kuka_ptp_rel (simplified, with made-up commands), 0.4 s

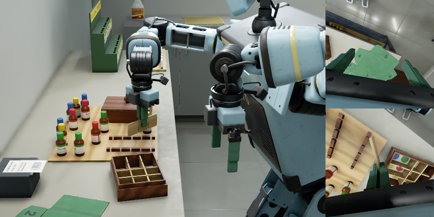R joints 116 36 -98 114 93 -84 43, 423 -128 145, 0 0 -100, -58 82 0, 3. L joints 30 126 -3 127 124 -76 29, 313 399 283, 0 0 -100, 0 100 0, 110. Torso joints 463. Base. Camera 617 1297 761, -17 -92 -37, -98 18 0

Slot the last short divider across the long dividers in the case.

R: PTP_REL {A1 -0.51, A2 -6.79, A3 -0.32, A4 -6.19, A5 0.15, A6 1.04, A7 17.30}
R: GRIP(0.0)
L: PTP_REL {A1 0.07, A2 0.03, A3 0.03, A4 0.01, A5 0.05, A6 -0.03, A7 0.01}
